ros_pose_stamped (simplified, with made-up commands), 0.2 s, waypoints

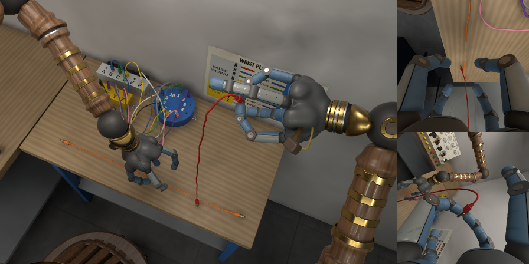R 584 -244 650, -20 92 -34, 85 34 40, 7, tips 0 -13 162, 116 -1 177, 0 13 161, -115 0 177. L 488 -81 151, 10 -44 -89, 55 77 -32, 80, tips 0 49 179, 50 0 179, 0 -50 179, -50 0 179. Base. Camera 214 -379 1243, 39 23 -89, 59 -81 5
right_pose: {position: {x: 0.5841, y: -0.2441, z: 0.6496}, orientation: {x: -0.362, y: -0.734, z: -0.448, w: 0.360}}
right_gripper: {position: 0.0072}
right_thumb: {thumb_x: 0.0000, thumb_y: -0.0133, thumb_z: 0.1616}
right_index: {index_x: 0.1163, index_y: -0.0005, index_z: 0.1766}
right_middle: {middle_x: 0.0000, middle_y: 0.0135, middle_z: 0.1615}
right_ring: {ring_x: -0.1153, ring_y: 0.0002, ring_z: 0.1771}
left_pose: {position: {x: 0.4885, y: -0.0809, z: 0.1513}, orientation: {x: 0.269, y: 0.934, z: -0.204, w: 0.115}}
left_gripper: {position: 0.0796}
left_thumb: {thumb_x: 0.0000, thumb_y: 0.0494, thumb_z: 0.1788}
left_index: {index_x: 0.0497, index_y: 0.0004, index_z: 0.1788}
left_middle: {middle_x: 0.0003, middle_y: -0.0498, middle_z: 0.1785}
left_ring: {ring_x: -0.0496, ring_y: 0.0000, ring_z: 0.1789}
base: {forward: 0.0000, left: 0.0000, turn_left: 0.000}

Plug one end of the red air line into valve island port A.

right_gripper: {position: 0.0000}
right_thumb: {thumb_x: 0.0000, thumb_y: -0.0048, thumb_z: 0.1555}
right_index: {index_x: 0.1168, index_y: -0.0005, index_z: 0.1764}
right_middle: {middle_x: -0.0001, middle_y: 0.0005, middle_z: 0.1522}
right_ring: {ring_x: -0.1150, ring_y: 0.0002, ring_z: 0.1772}
left_pose: {position: {x: 0.4884, y: -0.0809, z: 0.1514}, orientation: {x: 0.269, y: 0.934, z: -0.204, w: 0.115}}
left_thumb: {thumb_x: 0.0000, thumb_y: 0.0493, thumb_z: 0.1787}
left_index: {index_x: 0.0498, index_y: 0.0004, index_z: 0.1787}
left_middle: {middle_x: 0.0003, middle_y: -0.0494, middle_z: 0.1786}
left_ring: {ring_x: -0.0498, ring_y: 0.0000, ring_z: 0.1789}
base: {forward: -0.0001, left: 0.0000, turn_left: 0.000}
